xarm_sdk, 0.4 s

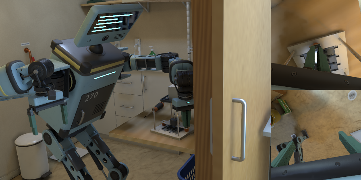R 295 -467 172, 0 0 -100, -19 -98 0, 110. L 600 24 48, 0 1 -100, -63 -78 0, 7. Base. Camera 1112 -1091 542, -55 79 -26, 83 55 -7
right.set_servo_cartesian([294.7, -467.1, 171.8, -179.9, -0.2, -10.8])
right.set_gripper_position(850)
left.set_servo_cartesian([599.6, 24.0, 47.6, -179.8, 0.4, -39.1])
left.set_gripper_position(57)
base.move(0.0, 0.0, 0.0)

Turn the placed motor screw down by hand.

right.set_servo_cartesian([294.8, -467.3, 171.6, -179.9, -0.2, -10.8])
left.set_servo_cartesian([599.6, 24.0, 47.6, -179.8, 0.4, -38.7])
left.set_gripper_position(173)
base.move(0.1, 0.2, 0.0)
